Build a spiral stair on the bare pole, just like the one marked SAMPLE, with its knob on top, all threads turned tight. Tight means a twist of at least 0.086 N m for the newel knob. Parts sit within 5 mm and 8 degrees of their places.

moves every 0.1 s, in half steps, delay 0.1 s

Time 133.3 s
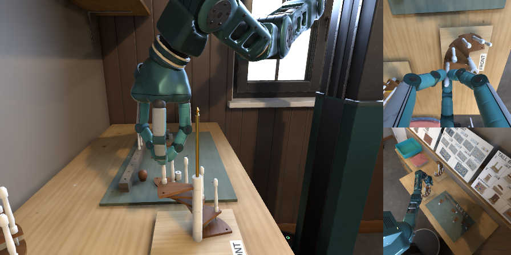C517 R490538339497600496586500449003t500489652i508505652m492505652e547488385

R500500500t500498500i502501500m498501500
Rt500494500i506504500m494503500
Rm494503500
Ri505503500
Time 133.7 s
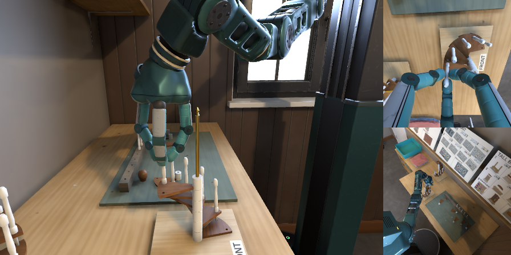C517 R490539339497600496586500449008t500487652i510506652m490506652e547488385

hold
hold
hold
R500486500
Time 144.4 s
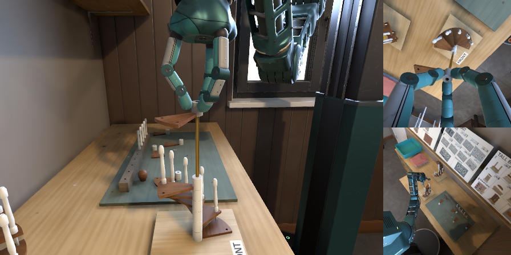C517 R504515337491599488599510507013t500485652i514508652m487507653e555502387

R500532502489504506500i494497497m506499498
R502544504481504509500m506499498
R501548506475506509500m506499497
R501546506471508512500m506499497
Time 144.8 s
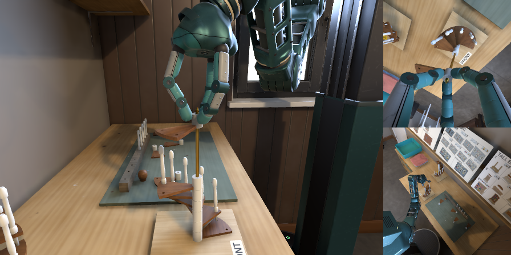C517 R504521337487597480599514504013t500485652i514508652m487507653e558509392

R502546504472508514500m506499497
R502548504474510514500m506499497
R502550502479508511500m506499497
R500552500485506508500t500503499i495498499m506499498
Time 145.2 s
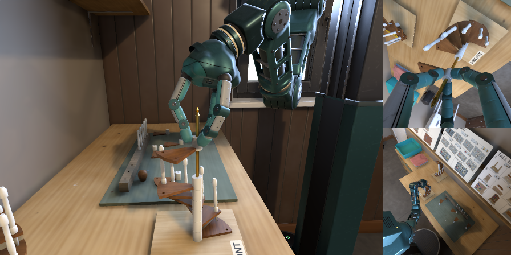C517 R505531337476590462597523493014t500485653i513508651m487508653e565522402

R500546500492506503500t500502499i496498499m506498498
R500536498t500503499i495498498m507498497
R499528496t500502499i496498498m507498497
R500520498i496498498m507498497
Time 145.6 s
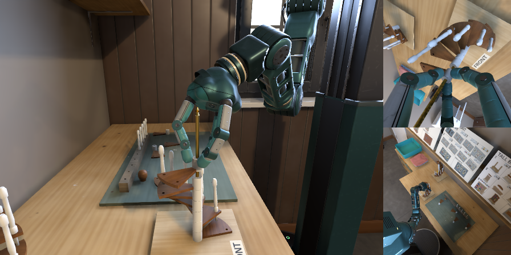C517 R505539338472586457596526488015t500485653i513508652m486508653e569527408

R500512498t500503499m507498497
Ri495498498m508497496
Ri494498498m509497496
Rt500503498i494498498m508497496
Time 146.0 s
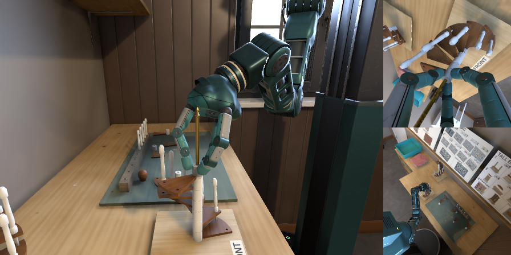C517 R505542338472586458596526488015t500485653i514508651m486508653e570528409

Ri494498498m508498496
R498502500i495498498m508497496
R498502502t500503499i495498499m507498497
Rt500501500i498499500m503499499
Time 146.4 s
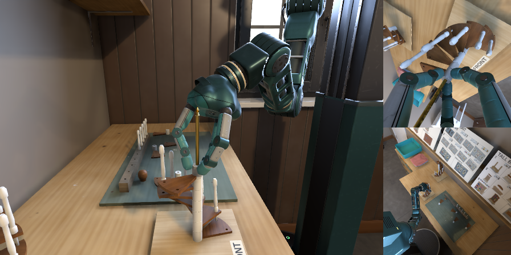C517 R505542338472586458596526488014t500485652i513508651m486508653e570528409

Rt500499500i501500500m501500500
Rt500499500i501501500m499500500
Rt500498500i502501500m499501500
Rt500497500i503501500m498501499
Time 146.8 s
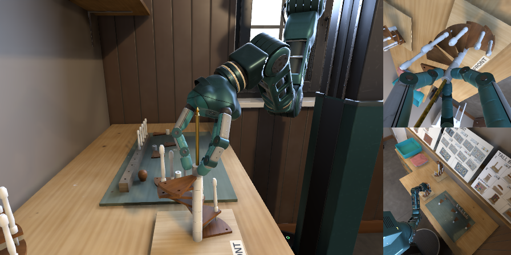C517 R505543338472586458596526488017t500484653i514508652m485509653e570528409

Rt500496500i504502500m497502499
Rt500494500i505503501m495503500
Rm496502500
hold
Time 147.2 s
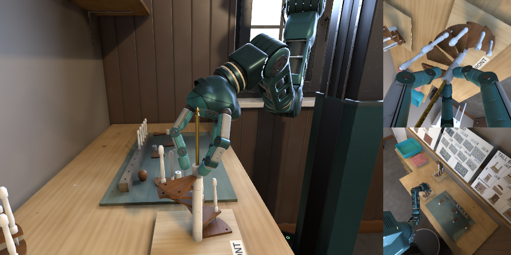C517 R505543338472586458596526488025t500479653i518510652m481511653e570528409

hold
hold
R507492511
R515486522
R520480530
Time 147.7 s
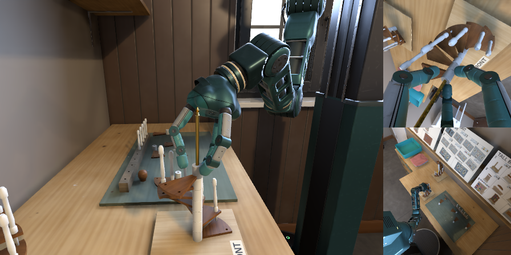C517 R505542339472586458596526488030t500476653i520511653m479512653e570528410

R519478534t500503500i497499500m503498500
R505484540500502500500t500502499i498499499m503498499
R486492548500506500500t500505498i494496497m506496497
R468502567502510498500t500501500i499500500m501500500
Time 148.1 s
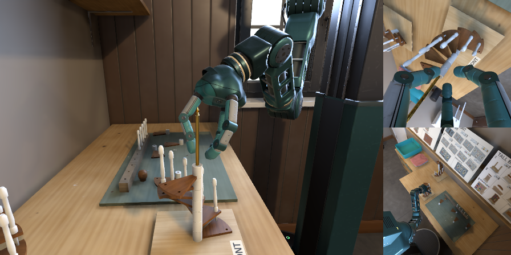C517 R508538346471586457596526487026t500478652i518511652m481511653e572531413

R454506585504512498500t500502499i497498499m503498499
R441510608505512495500t500502499i497498499m503498499
R435514623507512493500t500500501i500500501m500500501
R430518630509512491500t500499501i500500501m500500501
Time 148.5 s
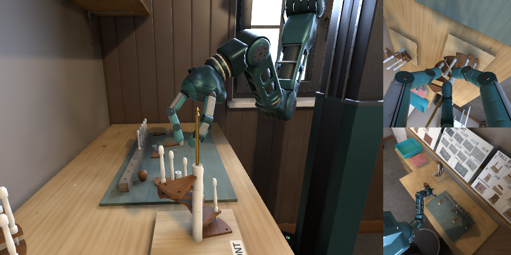C517 R499539364470587462595524480019t500481651i515509651m485509651e570533421

R428520628511510489500t500502500i497499499m503498499
R421520623512508484500t500499500i501500500m499500500
R415518622514506482500t500503499i497498499m503498499
R412516618514506482500t500500501i502501502m498501502
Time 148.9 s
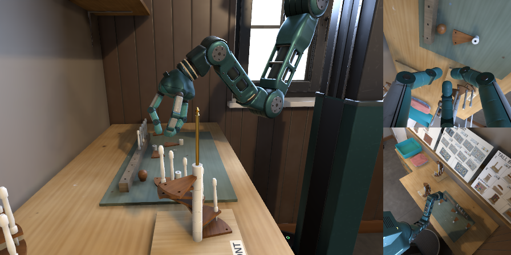C517 R484543392476592470595517475017t500481652i514508651m486508651e561532430

R412514618514506482500t500501500i499499500m501499500
R420510615514506484500t500499501i502501501m498501501
R428508612514508486500
R444510598513508488500
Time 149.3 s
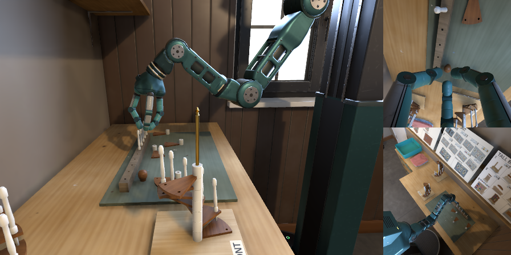C517 R466547418488597480596506472017t500482652i514508652m486508652e546525437

R460512580511506491500
R476516551507504493500
R487516528
R496512513502502500500
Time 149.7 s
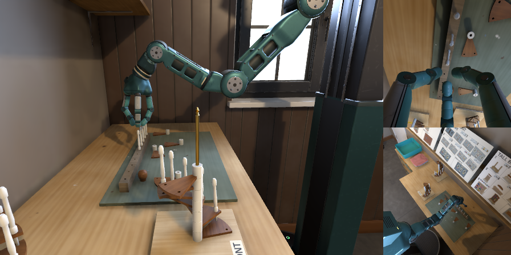C517 R457550435496599487595500469019t500481653i515509652m485509652e537518442

hold
hold
hold
R499508496
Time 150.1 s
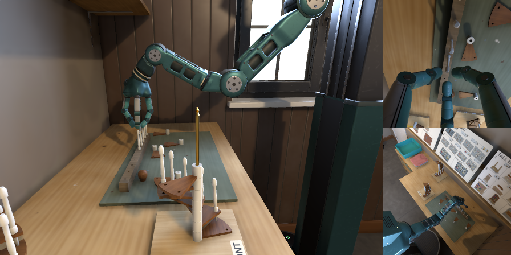C517 R456551437496599488595500468019t500481653i515509652m485509652e537518443

R498518496
R498528496
R500534498
R502532500
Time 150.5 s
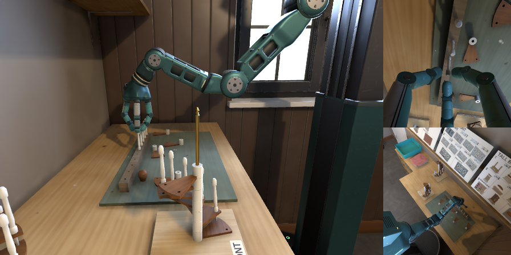C517 R456556436496599488595500468019t500481653i515509652m485509652e537518443

R500524500
R500514500
hold
hold
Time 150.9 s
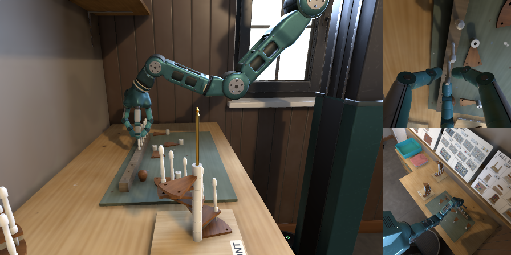C517 R456560436496599488595500468019t500481653i515509652m485509652e538520443

Rt500503500i498499500m502499500
Rt500505500i496498500m504498500
Rt500505500m504497500
Rt500505500i496498500m505497500
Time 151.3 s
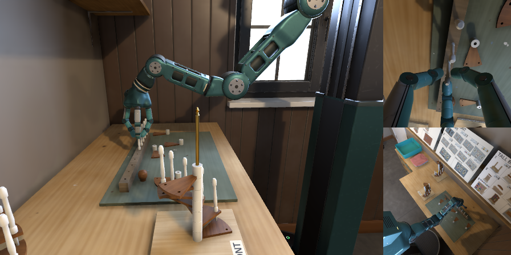C517 R456560436496599488595500468013t500485653i513508652m487508653e539520443

Rt500505500i496498500m505497500
Rt500505500i496498500m505497500
Rt500505500i496497500m505497500
Rt500502499i498499499m503499499
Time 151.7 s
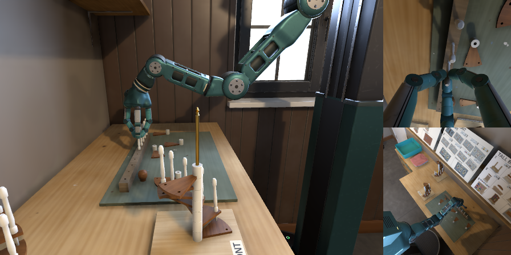C517 R456560436496599488595500468004t500490653i510506653m491505653e539520443

Rt500504497i494496496m507496495
Rt500508495i490494493m511494492
Rt500509495i489493493m511494492
Rm510494494
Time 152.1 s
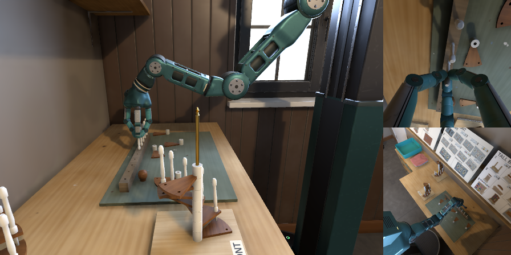C517 R456560436496599488595500468001t500491652i509505652m493504652e539520443

hold
hold
R500486500
R500472500
R500460500
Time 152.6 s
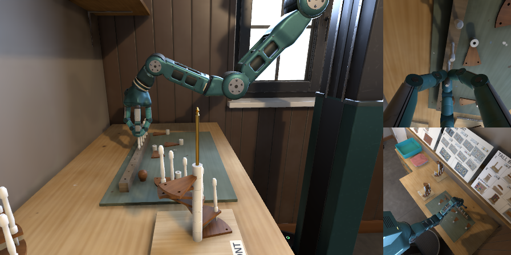C517 R456558436496599488595500468001t500491652i509505652m493504652e538520443

R502456498
R504458485499498504500
R508464469499498510500
R511464444498498514500
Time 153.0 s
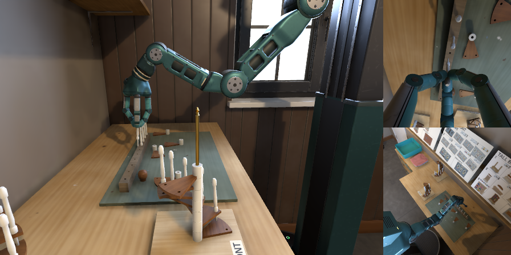C517 R456549434493599488595502468001t500491652i509505652m493504652e537518442

R512456420496496515500
R510452392493496511500
R508450372493496509500
R504454362494496503500
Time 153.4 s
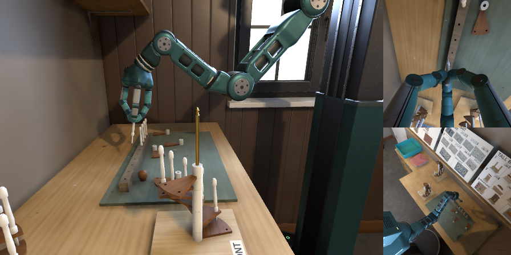C517 R458540415484597484595511470001t500491652i509505652m493504652e540519435

R504458356496494499500
R509462354497494494500
R517464353499496492500
R528466355501496490500
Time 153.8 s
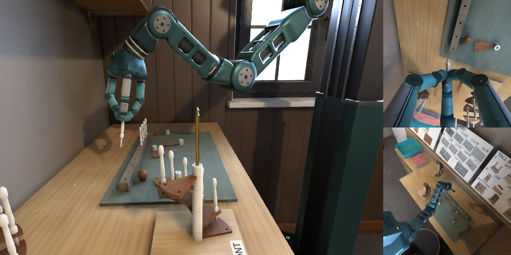C517 R460531384486597481596508474001t500491652i509505652m493504652e536511419

R538466358505494489500
R551468364507496489500
R564470369509496489500
R575476381511496491500
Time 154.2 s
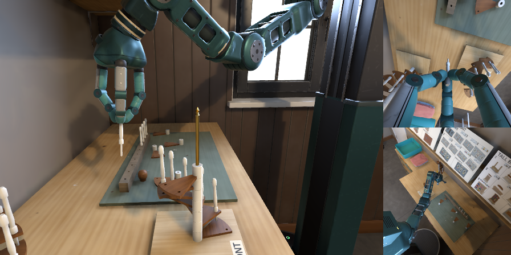C517 R469524354495599485597501477001t500491652i509505652m493504652e535494400

R583482394511496493500
R578492415509496495500
R566502437508496497500
R545512462
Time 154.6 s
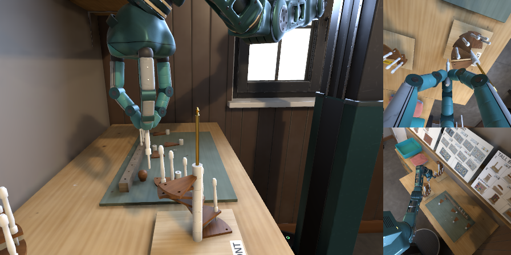C517 R484521334500600492598498480001t500491652i509505652m493504652e542479384

R526514481502498498500
R509510493
hold
hold
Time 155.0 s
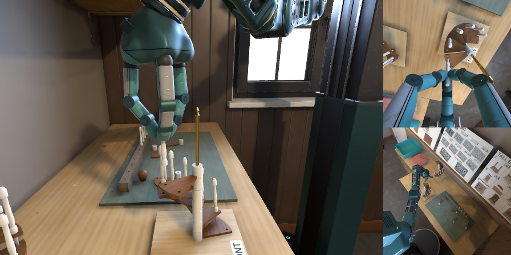C517 R491524328502600495598497481001t500491652i509505652m493504652e546476381

hold
R502508502500500502500
R502514502501500504500i490493493m510495494
R500516502i490493493
R498512500500500502500i490493494
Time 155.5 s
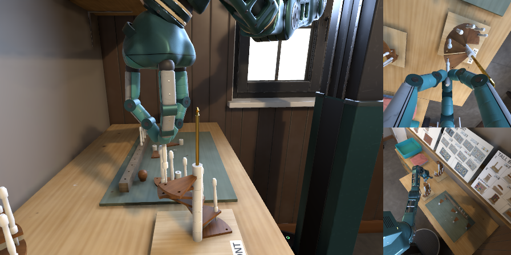C517 R491525329500600495598499481001t500491652i509505652m493504652e547479381

R500508500i490493494
Ri490493494
Ri490492494
Ri490492494
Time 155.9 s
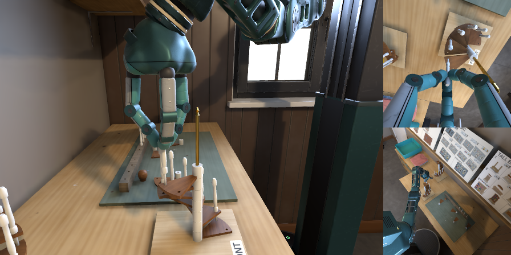C517 R491527328499600495598500481001t500491652i509505652m493504652e547480381

R498502502i490492493
R497508508i490492493
R494516513i490492493
R493518511i490492494m510495494
R495516509i490492494m510495494
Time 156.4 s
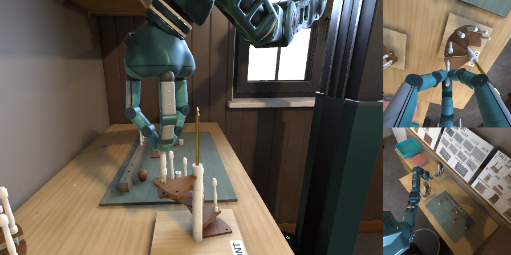C517 R491529330499600495598500481001t500491652i509505652m493504652e547482382

Ri490492494m510495494
R500502502t501508496i490492493m509495494
Rt501508496i490492493
Rt501508496i490492493
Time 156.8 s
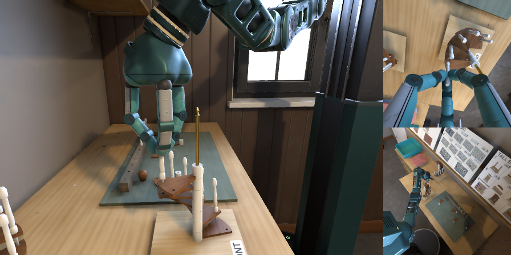C517 R490531331500600495598499481001t500491652i509505652m493504652e547484383

Rt501508496i490492494
R500502500t501508496i490492494
R500504502t501508496i490492494m509495495
R500506502t501508496i490492493
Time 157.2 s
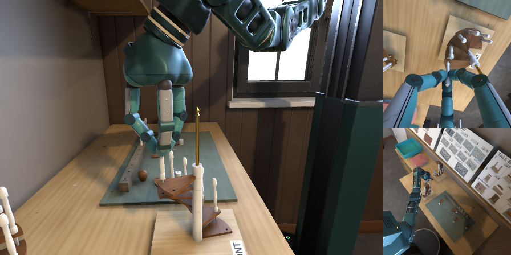C517 R490531331500600495598500481001t500491652i509505652m493504652e547484383

R500510502t501508496i490492493
R500510500t501508496i490492493
Rt501508496i490492494
Rt501508496i491492494
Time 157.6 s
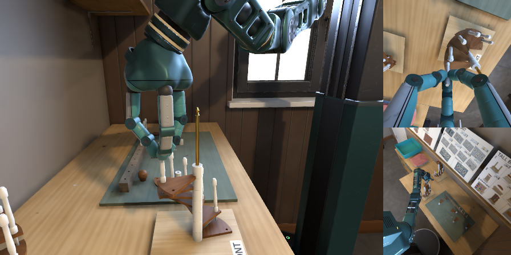C517 R490533331500600495598500481001t500491652i508505652m493504652e547485383

Rt501508496i491492494m509495495
Rt501508496i490492494
R500500500502500500500t501508496i490492494
R500500500504500501500t501508496i490492494
R502500498504500503500t501508496i490492493
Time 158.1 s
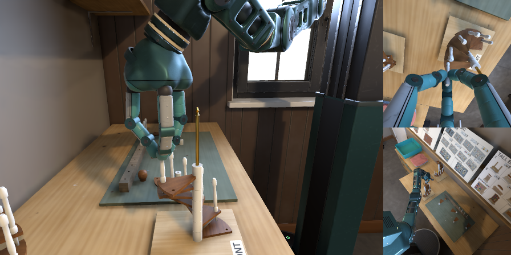C517 R490533331499600496598500481001t500491652i509505652m493504652e547484383

R501500496504500503500t501508496i490492493
R502500498504500503500t500504498i494495497m505497498
R500500500t500501500i499500500m501500500
Rt500499500i501500500m499500500
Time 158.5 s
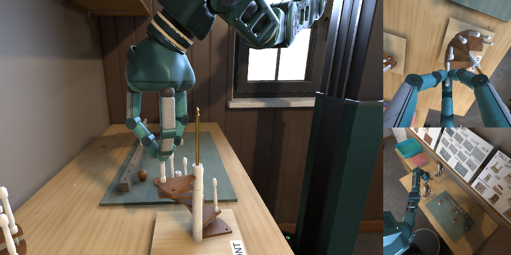C517 R490533331497600499598503481002t500491652i509505652m493504652e547482382

Rt500499500i501501500m499501500
Rt500498499i502501499m498501499
Rt500497499m498501499
Rt500493500i506503500m494504500
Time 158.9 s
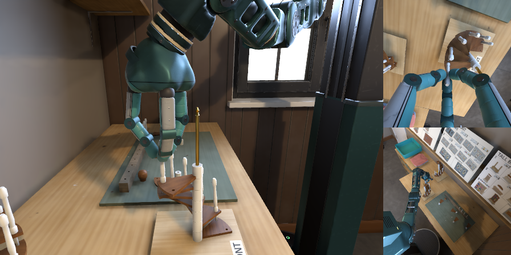C517 R490533331497600499598503481006t500489652i511506652m491505652e548482381

hold
Rm495503501
hold
hold
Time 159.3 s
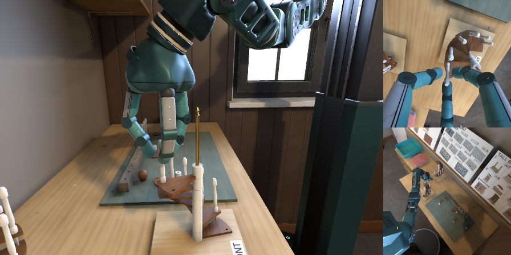C517 R490533331497600499598503481019t500482652i516509652m485509653e548482382

hold
R500486500
R500472498
R500464498
R498460502t500497500i502501500m497502500
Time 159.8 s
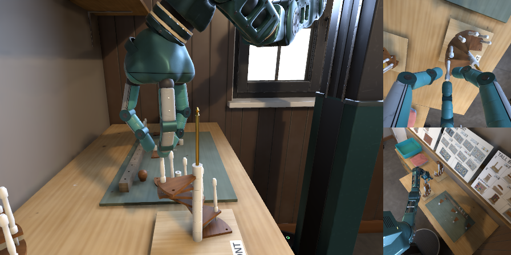C517 R490529331497600499598503481019t500482652i516509652m484509653e547481381

R488462516500504502500t500494500i505503500m495503500
R476470533499508506500
R467482557497510508500
R466492577495510511500
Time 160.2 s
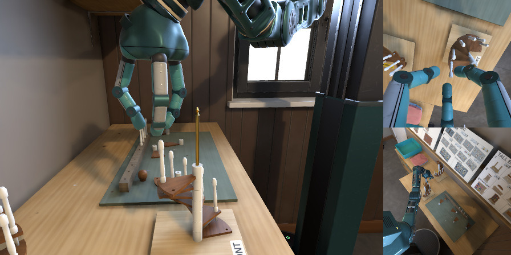C517 R487522335494600498597506477030t500477652i520512652m480511653e546481382

R474508594495510511500
R485524603495510509500
R495542616493510507500
R504554625493508505500
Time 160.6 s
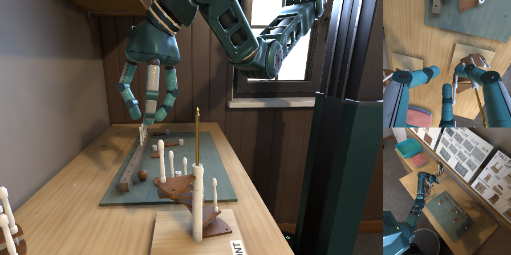C517 R482525356486599495595512470031t500476652i521512652m480512653e545499393

R513562631492506503500
R519564633494506503500
R523564634494506503500
R525562634494506503500
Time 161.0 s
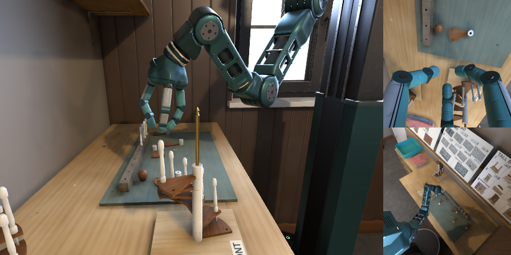C517 R485538384483598490593513464031t500476652i521512652m479512653e552521413

R525558634496506501500
R521554634496508501500
R517550635496512501500
R515546635498516500500
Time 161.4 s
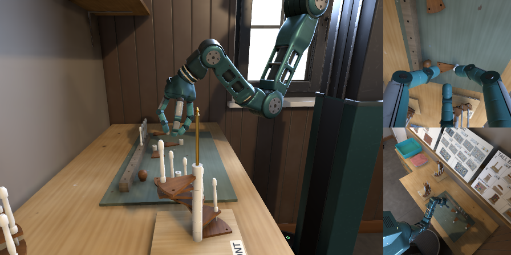C517 R490550413481597486590512459031t500476652i521512652m479512653e564534433

R512542636498518502500
R510540636498520502500
R505538632498524502500
R502534623500524502500
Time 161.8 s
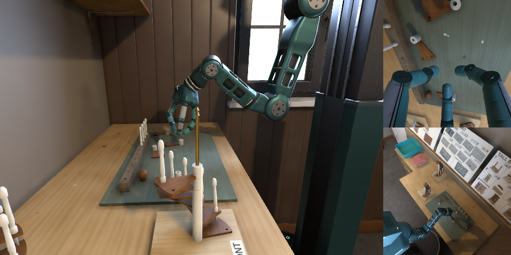C517 R492559442478597487584512446031t500476652i521512652m479512653e575539445

R501530605502520502500
R501528583502516500500
R501524554502512500500
R500520530504508501500
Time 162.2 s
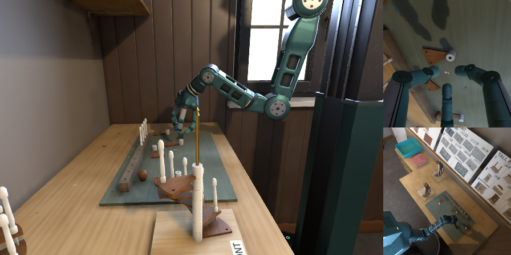C517 R493566463476597490575512435031t500476652i521512652m479512653e579540450

R500512512
hold
R500500500500500500500
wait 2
R500506498
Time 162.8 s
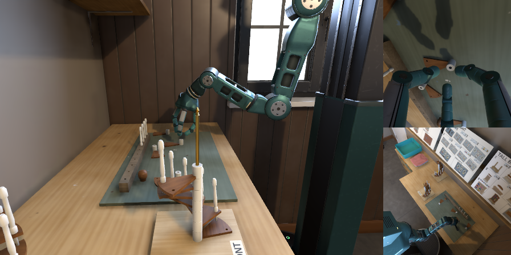C517 R493568466475597492574513434031t500476652i521512652m479512653e580540450

R500516498
R500530500
R498536500500498500500
R500532500
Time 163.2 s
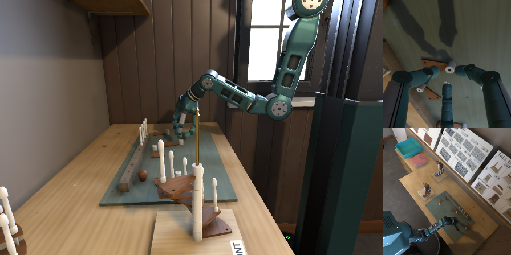C517 R493571466475597492574513434031t500476652i521512652m479512653e581540450

R500522500
R500512500
R500504500
hold
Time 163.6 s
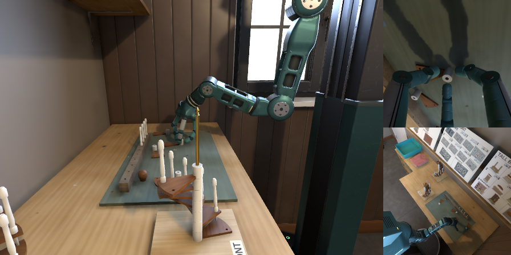C517 R492576466476597492574513434031t500476652i521512652m479512653e583540450

Rt500503500i498499500m503498500
Rt500505500i496498500m505497500
hold
Rt500505500i496498500m505497500
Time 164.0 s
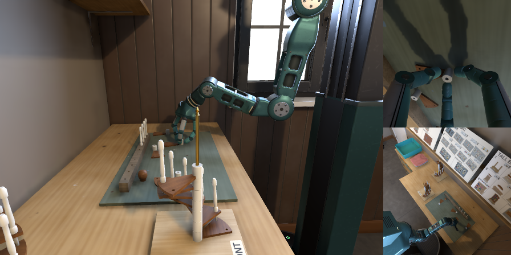C517 R492576466475597492574513434024t500480652i519511652m483510653e583540450

Rt500505500i496498500m505497500
Rt500505500i496498500m505497500
Rt500505500i496498500m505497500
Rt500502499i497498499m503498498
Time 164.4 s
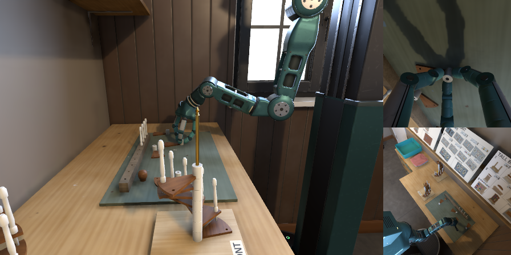C517 R492576466475597492574513434015t500485653i515509653m487507653e583540450

Rt500505497i492495496m509495495
Rt500509494i487493492m513492491
Rt500510495i486492492m514492492
hold
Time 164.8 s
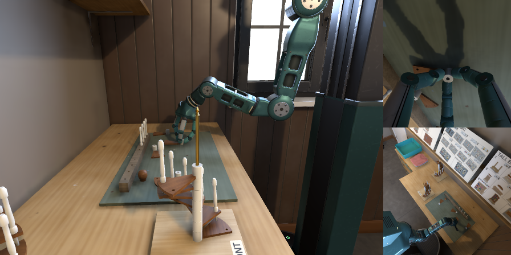C517 R492576466475597492574513434012t500487651i514508652m489506652e583540450

Ri486492492m512493493
hold
hold
R500488500
R500476500
